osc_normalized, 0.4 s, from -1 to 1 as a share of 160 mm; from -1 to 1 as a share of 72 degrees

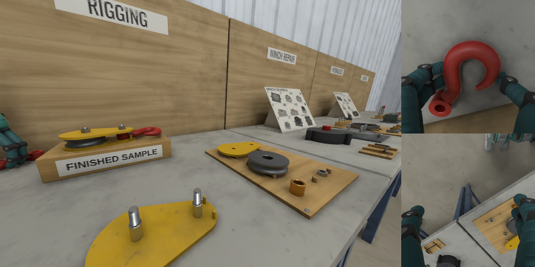R 306 -373 251, 0 0 -100, 0 100 0, 126, tips 0 -75 146, 12 74 147, -12 74 147. L 505 593 8, 0 -2 -100, -18 98 -2, 69, tips 0 47 145, 12 -40 147, -12 -38 146. Base. Head 4 14. Camera 201 6 176, 97 7 -24, 7 -100 0

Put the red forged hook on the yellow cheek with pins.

[0.000, 0.000, 0.000, 0.000, 0.000, 0.000, -1.00, 0.000, 0.000, 0.000, 0.000, 0.000, 0.000, 0.000, 0.000, 0.000, -0.004, -0.031, 0.128, 0.000, 0.000, 0.000, 0.15, 0.000, -0.037, -0.010, 0.000, 0.019, -0.008, 0.000, 0.023, -0.002, 0.000, 0.000, 0.000, 0.000, 0.000]
